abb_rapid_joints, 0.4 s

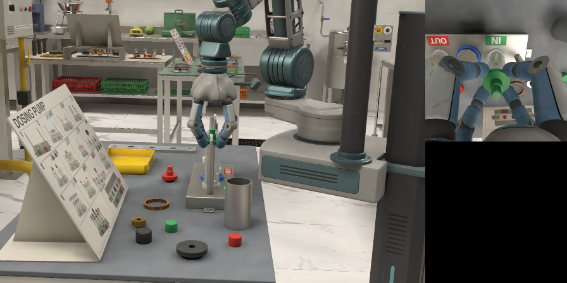R joints 28 -108 4 125 0 51 6, 259 218 149, 0 0 -100, 28 96 0, 36, tips 0 -27 157, 28 0 157, 0 28 157, -27 0 157. Torso joints 593. Base. Camera -407 1343 463, 49 -84 -24, -86 -51 3
MoveAbsJ [27.7,-107.6,4.0,125.1,0.0,50.7,6.3], vmax, fine, tool0;
g_MoveTo 35.9;
Set_thumb [0.0,-27.3,157.0];
Set_index [27.5,0.0,157.1];
Set_middle [0.0,27.6,157.3];
Set_ring [-27.3,0.0,157.4];
Set_torso [592.9];
Set_base [0.0,0.0,0.0];

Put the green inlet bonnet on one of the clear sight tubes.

g_MoveTo 46.8;
Set_thumb [0.0,-33.6,156.8];
Set_index [33.9,0.0,156.7];
Set_middle [0.0,33.8,156.6];
Set_ring [-34.6,0.0,156.8];
